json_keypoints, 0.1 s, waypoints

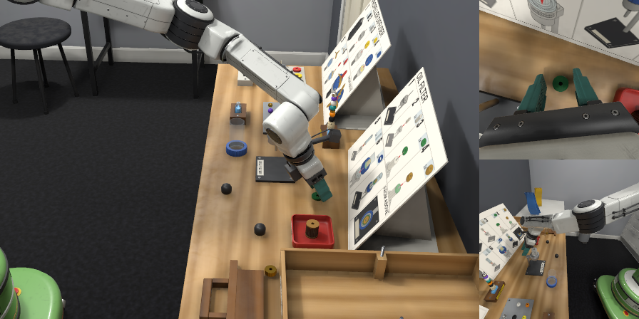R 963 -153 825, 46 11 -88, 24 -97 0, 47. Base. Camera 626 -1234 1652, 11 82 -56, 99 -12 1
{"arm": {"points": [908.0, -166.9, 931.2, 954.8, -121.2, 825.3, 971.0, -185.8, 825.5]}, "base": [0.0, 0.0, 0.000]}

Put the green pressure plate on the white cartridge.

{"arm": {"points": [909.1, -168.7, 924.0, 955.0, -122.1, 818.0, 972.0, -186.5, 818.1]}, "base": [0.0, -0.1, -0.001]}
